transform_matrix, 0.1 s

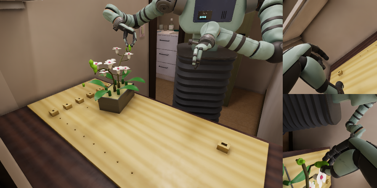R 164 -420 294, 50 10 -86, -10 99 6, 7, tips 12 28 105, 20 48 106, 5 47 105. L 382 -100 258, 44 -20 -88, -84 24 -48, 39, tips 13 -4 96, 13 -75 97, 5 -36 62. Base. Camera 1007 -193 474, -85 -17 -49, -19 98 -3
right matrix: -0.859 -0.099 0.503 0.164 -0.053 0.993 0.105 -0.420 -0.510 0.063 -0.858 0.294; gripper: 0.007; thumb: 0.012 0.028 0.105; index: 0.020 0.048 0.106; middle: 0.005 0.047 0.105
left matrix: -0.309 -0.844 0.439 0.382 -0.949 0.245 -0.198 -0.100 0.060 -0.478 -0.876 0.258; gripper: 0.039; thumb: 0.013 -0.004 0.096; index: 0.013 -0.075 0.097; middle: 0.005 -0.036 0.062
base: 0.000 0.000 0.000

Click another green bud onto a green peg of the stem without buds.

right matrix: -0.859 -0.099 0.502 0.160 -0.056 0.993 0.100 -0.420 -0.508 0.058 -0.859 0.285; gripper: 0.000; thumb: 0.017 0.052 0.095; index: 0.017 0.033 0.099; middle: 0.005 0.039 0.101
left matrix: -0.309 -0.844 0.437 0.382 -0.949 0.244 -0.199 -0.100 0.061 -0.477 -0.877 0.258; thumb: 0.013 -0.005 0.096; index: 0.013 -0.074 0.097
